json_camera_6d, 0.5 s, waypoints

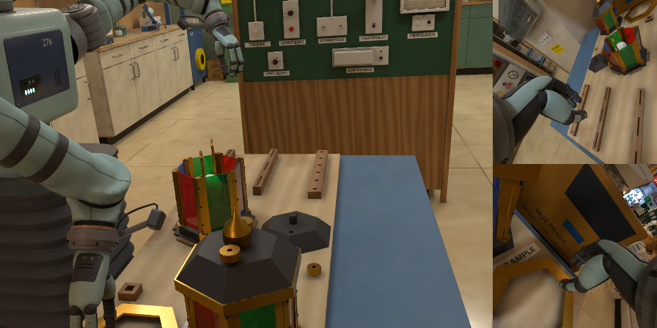R -189 229 620, 8 93 35, -13 36 -92, 36, tips 13 15 105, 18 64 106, 3 64 105. L -43 -236 1207, 8 93 35, -64 -22 74, 16, tips 13 -25 104, 18 -54 105, 3 -54 105. Base. Camera 491, -8 -93 -35
{"right": {"position": [-0.189, 0.229, 0.620], "rotation": [0.987, -0.030, -0.155, -0.134, 0.361, -0.923], "gripper": 0.036, "thumb": [0.013, 0.015, 0.105], "index": [0.018, 0.064, 0.106], "middle": [0.003, 0.064, 0.105]}, "left": {"position": [-0.043, -0.236, 1.207], "rotation": [-0.767, 0.277, -0.578, -0.637, -0.224, 0.738], "gripper": 0.016, "thumb": [0.013, -0.025, 0.104], "index": [0.018, -0.054, 0.105], "middle": [0.003, -0.054, 0.105]}, "base": [0.000, 0.000, 0.000]}

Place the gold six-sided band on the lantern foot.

{"right": {"position": [-0.189, 0.255, 0.623], "rotation": [0.973, 0.002, -0.230, -0.215, 0.362, -0.907], "gripper": 0.036, "thumb": [0.013, 0.015, 0.105], "index": [0.018, 0.064, 0.106], "middle": [0.003, 0.063, 0.105]}, "left": {"position": [-0.043, -0.234, 1.207], "rotation": [-0.770, 0.277, -0.575, -0.634, -0.226, 0.740], "gripper": 0.016, "thumb": [0.012, -0.025, 0.105], "index": [0.018, -0.054, 0.105], "middle": [0.003, -0.054, 0.105]}, "base": [0.000, 0.000, 0.000]}
